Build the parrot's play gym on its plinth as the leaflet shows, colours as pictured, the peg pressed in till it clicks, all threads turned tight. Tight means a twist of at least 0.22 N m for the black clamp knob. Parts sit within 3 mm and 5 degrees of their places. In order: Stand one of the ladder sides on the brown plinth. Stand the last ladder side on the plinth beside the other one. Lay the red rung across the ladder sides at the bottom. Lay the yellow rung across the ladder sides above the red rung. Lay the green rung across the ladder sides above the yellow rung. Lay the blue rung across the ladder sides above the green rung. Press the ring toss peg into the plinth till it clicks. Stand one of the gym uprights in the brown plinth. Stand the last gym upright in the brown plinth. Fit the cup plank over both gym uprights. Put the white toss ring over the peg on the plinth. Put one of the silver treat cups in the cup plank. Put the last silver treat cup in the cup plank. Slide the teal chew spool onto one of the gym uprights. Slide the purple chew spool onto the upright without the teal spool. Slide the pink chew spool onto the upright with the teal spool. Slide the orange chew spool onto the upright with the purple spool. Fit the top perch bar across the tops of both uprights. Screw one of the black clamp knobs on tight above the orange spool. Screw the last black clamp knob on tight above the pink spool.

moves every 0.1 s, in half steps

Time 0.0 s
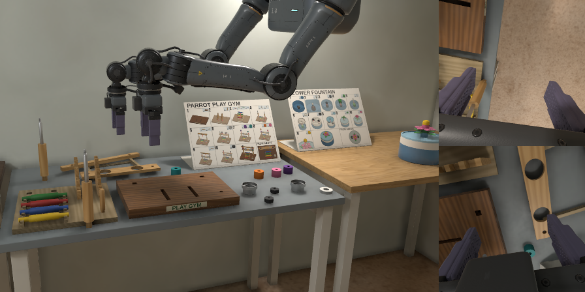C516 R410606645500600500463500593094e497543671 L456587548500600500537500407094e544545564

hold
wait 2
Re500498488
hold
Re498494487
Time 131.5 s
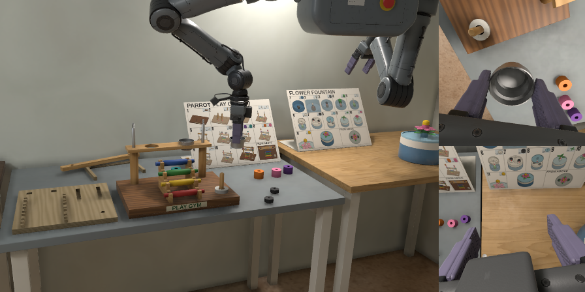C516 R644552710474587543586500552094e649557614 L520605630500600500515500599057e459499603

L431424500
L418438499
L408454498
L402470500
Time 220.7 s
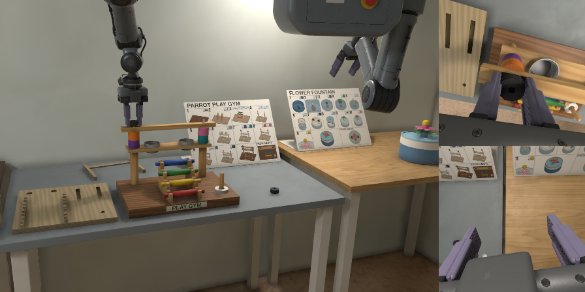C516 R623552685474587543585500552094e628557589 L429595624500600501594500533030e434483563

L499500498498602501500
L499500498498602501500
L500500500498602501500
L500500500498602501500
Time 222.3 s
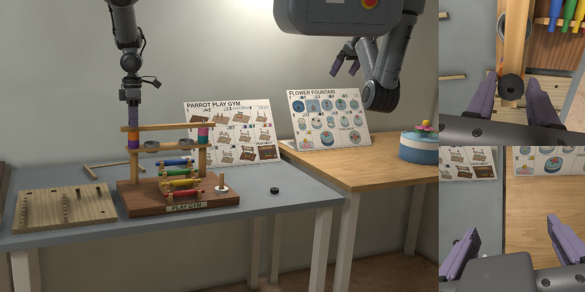C516 R623552685474587543585500552094e628557589 L429595624501600500528500404040e434483563

L500500500500456500500
L500500500500418500500
L500500500500402500500
L500500500500398500500
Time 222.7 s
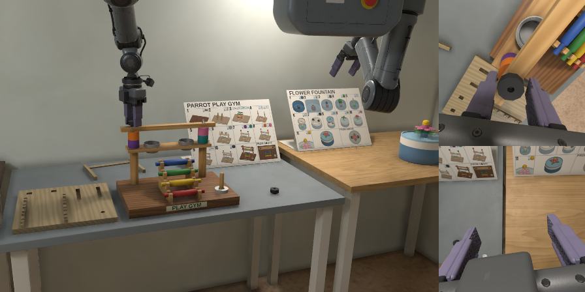C516 R623552685474587543585500552094e628557589 L429595624501600500578500437040e434484563

L500500500500398500500
L500500500501398502500
L500500500501398502500
L500500500500396500500
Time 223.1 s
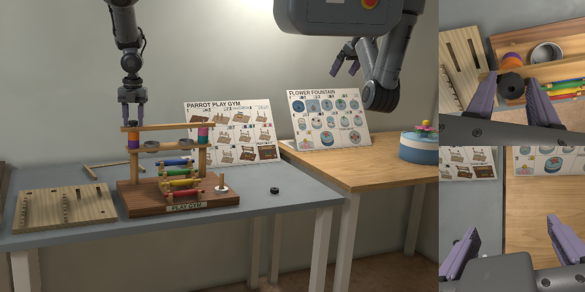C516 R623552685474587543585500552094e628557589 L429595624500600501599500511040e434484563

L500500500500396500500
L500500500500398500500
L500500500500398500500
L500500500500398500500
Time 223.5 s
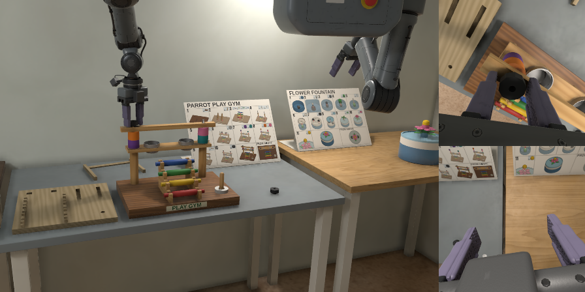C516 R623552685474587543585500552094e628557589 L429595624500600500563500578040e434484563

L500500500500398500500
L500500500500398500500
L500500500500398500500
L500500500500398500500
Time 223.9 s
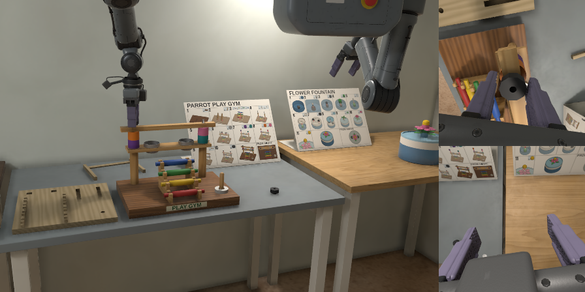C516 R623552685474587543585500552094e628557589 L429595624500600500489500599040e434485563

L500500500500398500500
L500500500500398500500e499496503
L500500500500398500500
L500498500500398500500
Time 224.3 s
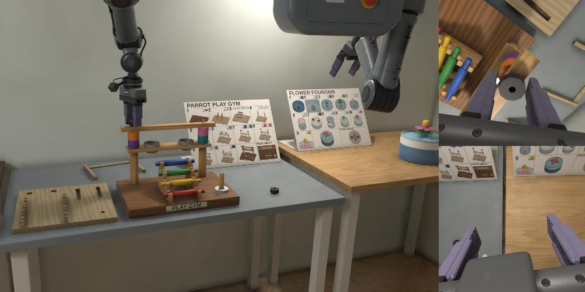C516 R623552685474587543585500552094e628557589 L429595624500600500422500563040e434484563

L502500499500396500500
L500500500500398500500
L500502500500398500500
L500500500500398500500
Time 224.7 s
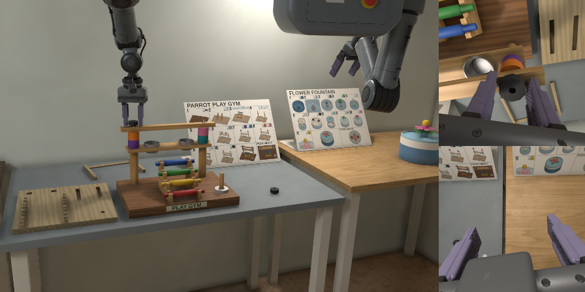C516 R623552685474587543585500552094e628557589 L429595624500600500401500489040e434485563

L500500500500398500500
L500500500500398500500
L501500502500398500500
L500500500500404500500
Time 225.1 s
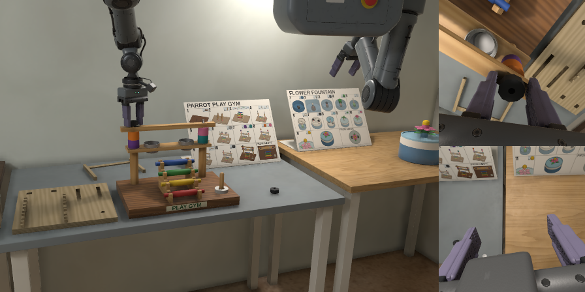C516 R623552685474587543585500552094e628557589 L429595624500600499437500423040e435485563

L500500500500440500500
L500500500500480500500
hold
L500500500500500500460
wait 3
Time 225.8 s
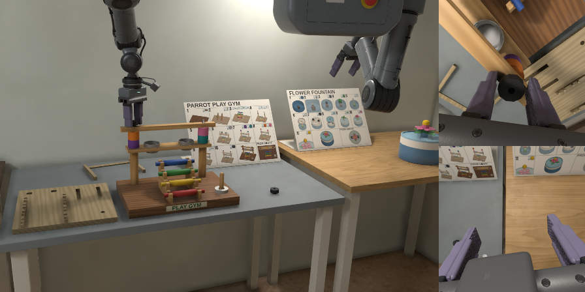C516 R623552685474587543585500552094e628557589 L429595624500600499451500413040e435485563

hold
hold
hold
hold
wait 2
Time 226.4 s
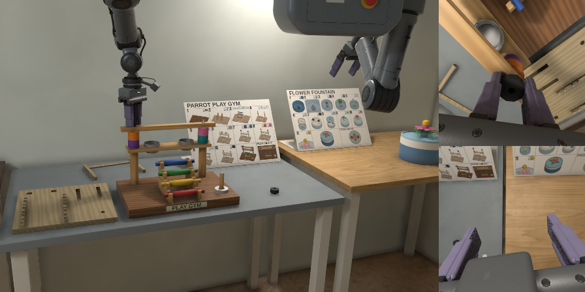C516 R623552685474587543585500552094e628557589 L429595624500600499451500413030e435485563

L500500500500544500500
L500500500500588500500
L500500500500602500500
L500500500500602500500
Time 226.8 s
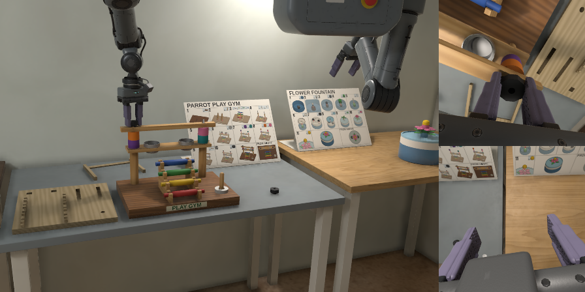C516 R623552685474587543585500552094e628557589 L429595624500600499414500449031e435485563

L500500500500602500500
L501500502499602498500
L501500502499604498500
L502500499499604498500
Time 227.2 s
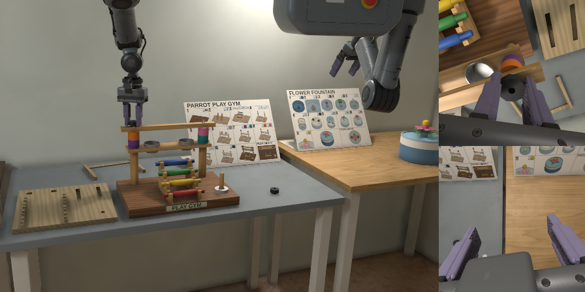C516 R623552685474587543585500552094e628557589 L429595624499600499403500525031e435485563

L502500499499602498500
L502500499499602498500
L502500499499602498500
L502500499499602498500
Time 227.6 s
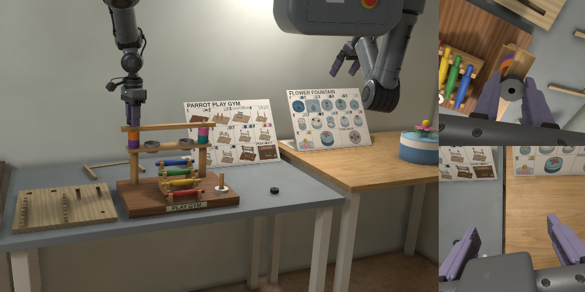C516 R623552685474587543585500552094e628557589 L429595624499600500449499586031e435485563

L502500499499602498500
L502500499499604498500e499496506
L502500499497604499500
L502500499497602499500
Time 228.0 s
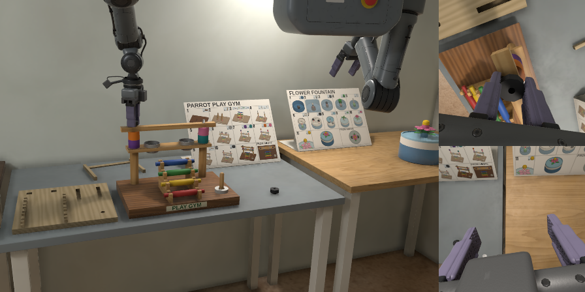C516 R623552685474587543585500552094e628557589 L429595624499600501515499599031e434484563

L501500497497602499500
L501500497497602499500
L501500497497602499500
L501500497497604499500
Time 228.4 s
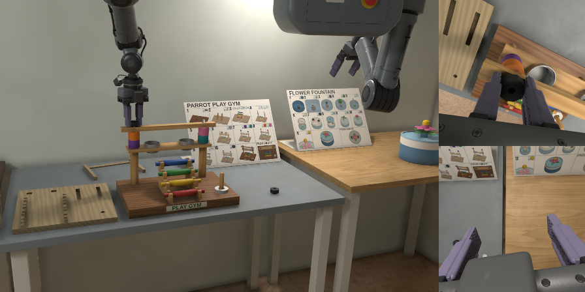C516 R623552685474587543585500552094e628557589 L429595624500600501586500551031e434484563

L499500498497604499500
L499500498498602501500
L501500497498602501500
L499500498498602501500
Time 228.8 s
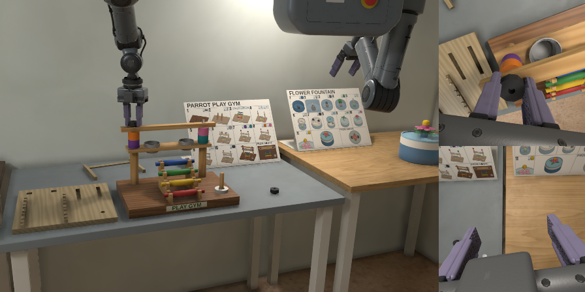C516 R623552685474587543585500552094e628557589 L429595624500600501597500475030e434484563

L499500498498602501500
L499500498498602501500
L500500500498604501500
L500500500498596501500
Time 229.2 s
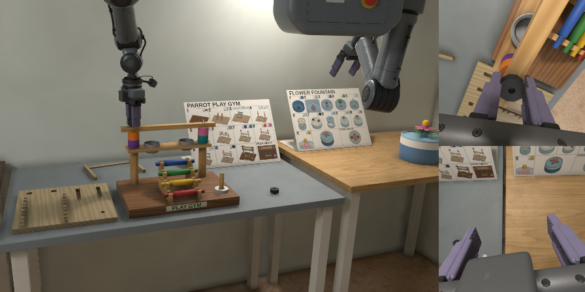C516 R623552685474587543585500552094e628557589 L429595624501600500551500414030e434484563

L500500500500558500500
L497500499500520500500
hold
L500500500
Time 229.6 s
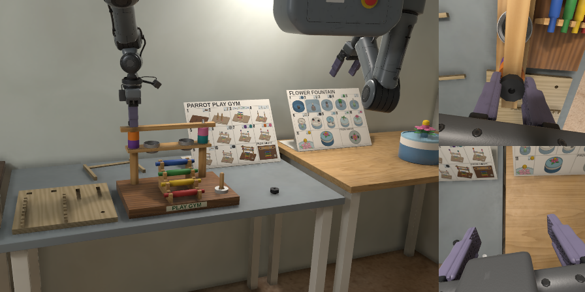C516 R623552685474587543585500552094e628557589 L429595624501600500527500404030e434484563

L500500500500500500510
hold
hold
hold
